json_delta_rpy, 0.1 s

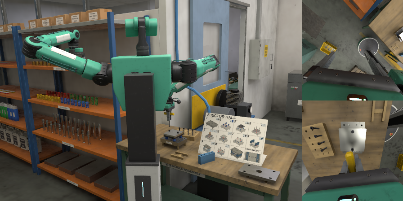R 469 -124 209, 0 0 -100, -92 40 0, 15. L 301 504 642, 0 0 -100, 0 -100 0, 110. Base. Camera -1424 -196 773, 97 11 -22, 10 -99 -4

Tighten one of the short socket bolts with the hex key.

{"right": {"position": {"x": 0.5, "y": 0.2, "z": -1.9}, "rotation": {"roll": -0.1, "pitch": 0.1, "yaw": 0.3}, "grip": 0.00}}
